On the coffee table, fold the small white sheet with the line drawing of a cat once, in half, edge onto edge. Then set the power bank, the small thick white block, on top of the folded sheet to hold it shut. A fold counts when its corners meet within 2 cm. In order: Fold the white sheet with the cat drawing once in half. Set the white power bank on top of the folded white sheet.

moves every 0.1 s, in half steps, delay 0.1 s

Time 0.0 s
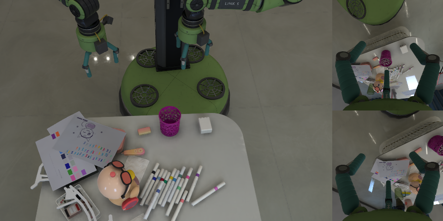C554 R445691430500600500599500514102e394616474 L519691438500600500599500513102e588638453

hold
R500504500 L500504500
R500516500e500516500 L500516500e500516500
R500534500e500534500 L500534500e500534500
R500554500e500552500 L500552500e500552500
R500568500e503564500 L500568500e500562503
R500572500e503566500 L500570500e500564503
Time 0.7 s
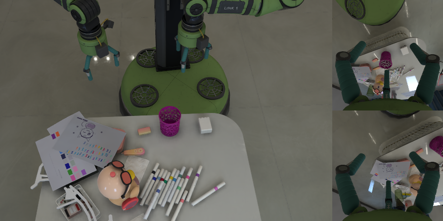C554 R445696430500600500599500514102e394620474 L519696439500600500599500513102e588641453

R500570500e503566500 L500570500e500564503
R500562500e501562502 L500564500e500562500
R500560500e500562500 L500562500e500560500
R500558500e500560500 L500560500e500560500
R500560500e500560500 L500560500e500560500
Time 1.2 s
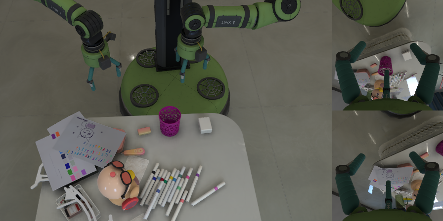C554 R445709430500600500599500514102e395632475 L519709438500600500599500513102e588653453

R500556500e499558498 L500556500e500558500
R500544500e496550498 L500544500e500556497
R500528500 L500528500e500538497
hold
hold
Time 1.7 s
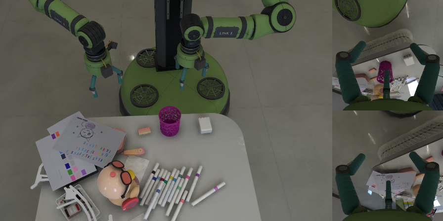C554 R445717430500600500599500514102e394642474 L520718439500600500599500513102e588664453

hold
hold
R502506499498478501494 L504502492500510500497
R500510497497456502489 L506502485497522500495
R501514494492430503500 L512504476497534500500
R500518490489414506493 L515504471494542499500
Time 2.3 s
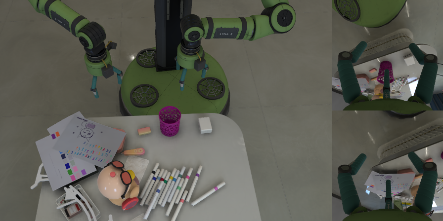C554 R445718430500600499598501521092e394643474 L520718438500600500600500510097e588664452

R500522490486400511500 L517506467493548498497
R500524487482390516493 L519506463490554497495
R499524486477380523500 L521508459488560494500
R499524483475372530493 L521510456485564494497
R498524481471366538500 L522510453484566492500
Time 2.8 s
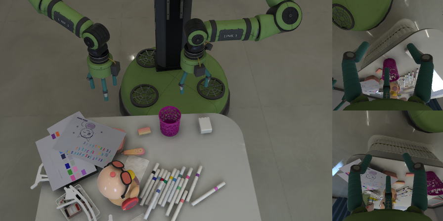C554 R445722428496599489566511574078e394642473 L523719432500600495598498479092e591660449

R500524480468364547492 L523512452481568489500
R499524478467364558500 L524512449480568487497e514466476
R500522477465366570493 L524514449478570484495e513466477
R498520474464372581500 L524514449477568483500e511468479
R498518474463378589494 L523516452475568481500e508472481
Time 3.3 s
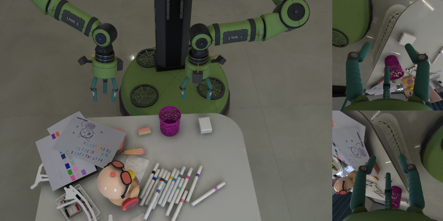C554 R445727424487591461480536591055e395644473 L527721422502598482579487440084e594654445

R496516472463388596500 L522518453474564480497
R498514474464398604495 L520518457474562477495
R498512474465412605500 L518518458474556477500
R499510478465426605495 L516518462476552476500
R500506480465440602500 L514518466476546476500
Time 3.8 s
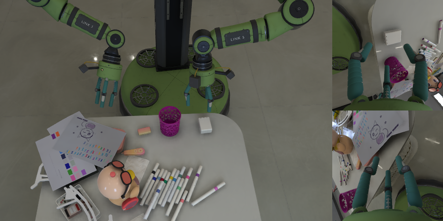C554 R444730419477567429410513541044e400654475 L531724414505594465545467417079e595650442

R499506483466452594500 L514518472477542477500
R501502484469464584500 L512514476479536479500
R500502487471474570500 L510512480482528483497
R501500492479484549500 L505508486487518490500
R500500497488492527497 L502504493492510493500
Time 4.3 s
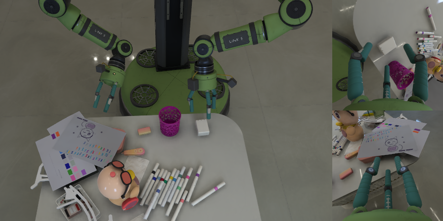C554 R443732416472534410409462514039e409664476 L534728408506587450515450415079e593649441

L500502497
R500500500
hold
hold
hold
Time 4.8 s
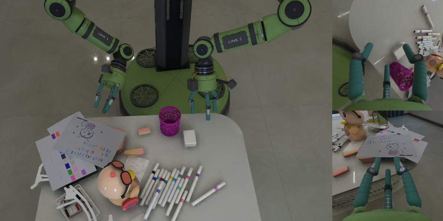C554 R444731416472525407413452513036e412666476 L534728407507585447510447416076e593649441

hold
L497500492500518500500
L494498482500538500503e518470491
L490498470500560500500e529454485
L485498464500576500506e531442481
L478498459501590502500e529434478
